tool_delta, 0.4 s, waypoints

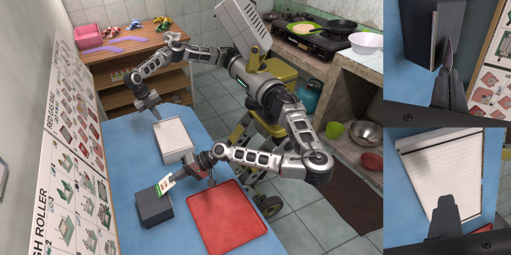R -214 687 821, 37 92 -14, 88 -30 37, 0. L -132 712 494, -88 45 -18, -44 -89 -9, 0. Base. Camera 832, -6 68 73, 100 9 0

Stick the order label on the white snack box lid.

R500500500 L361509493524495504499
